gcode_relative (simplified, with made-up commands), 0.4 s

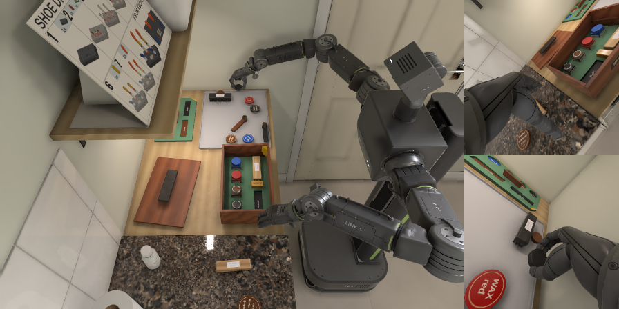R 591 -537 66, 5 -1 -100, 97 -22 6, 33, tips 12 16 104, 20 61 105, 5 63 105, -8 34 53, -17 33 47. L 468 283 191, 0 0 -100, -97 25 0, 81, tips 13 10 103, 18 -89 104, 3 -90 105, -11 -90 102, -24 -88 86. Base. Camera 576 732 1088, 3 -63 -78, -100 -1 -3

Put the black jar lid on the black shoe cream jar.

T1 G91 G1 X1.1 Y76.5 Z40.0 A0.2 B0.3 C8.6 S18.4
T1 M100 (ring) 0.2 -0.2 -3.0
T1 M100 (little) -0.6 -0.2 -2.7
T2 G91 G1 X-0.4 Y-0.2 Z0.2
